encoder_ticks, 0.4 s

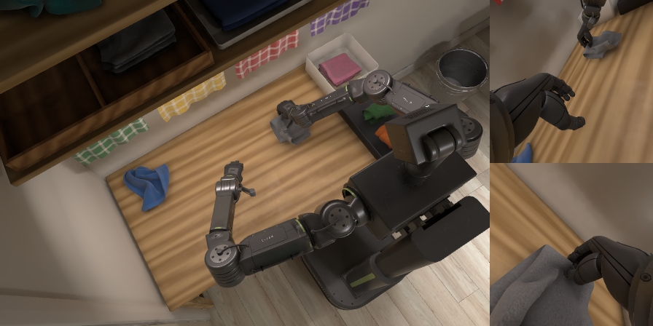R joints 71 3 -117 64 28 -51 100, 600 30 829, 13 0 -99, 99 3 14, 3, tips 12 34 103, 19 50 106, 3 50 106, -11 47 102, -24 48 92. L joints 105 85 -138 114 -98 19 174, 431 332 931, 6 -4 -100, -82 57 -7, 42, tips 12 -12 104, 18 -67 105, 3 -67 105, -10 -67 102, -23 -69 92. Torso joints 803. Base. Camera -59 452 2288, 36 -11 -93, -52 -85 -10
2861,2082,714,2775,2369,1470,3186,3,12,34,103,19,50,106,3,50,106,-11,47,102,-24,48,92,3243,3010,481,3348,928,2263,4022,42,12,-12,104,18,-67,105,3,-67,105,-10,-67,102,-23,-69,92,803,0,0,2048

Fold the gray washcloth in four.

2865,2075,709,2758,2380,1481,3181,27,13,17,105,17,57,105,3,56,105,-11,57,102,-23,58,92,3244,3011,481,3348,928,2263,4022,42,12,-12,104,18,-67,106,3,-67,105,-10,-68,102,-23,-69,91,802,0,0,2048
